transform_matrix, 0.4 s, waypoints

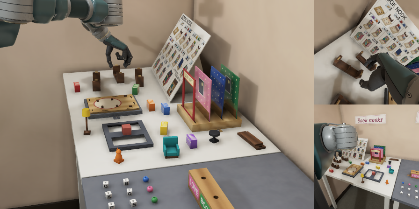R 627 124 885, 0 0 -100, 89 -46 0, 46, tips 15 17 124, 24 77 125, 6 77 125, -10 40 66, -21 39 60. Base. Camera -440 -1279 1462, 62 67 -40, 74 -68 1
matrix: 0.456 0.890 0.000 0.627 0.890 -0.456 -0.004 0.124 -0.003 0.001 -1.000 0.885; gripper: 0.046; thumb: 0.015 0.017 0.124; index: 0.024 0.077 0.125; middle: 0.006 0.077 0.125; ring: -0.010 0.040 0.066; little: -0.021 0.039 0.060
base: 0.000 0.000 0.000

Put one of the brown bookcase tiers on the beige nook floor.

matrix: 0.467 0.884 0.005 0.647 0.884 -0.467 0.002 0.150 0.004 0.004 -1.000 0.884; ring: -0.010 0.040 0.065; little: -0.021 0.039 0.059
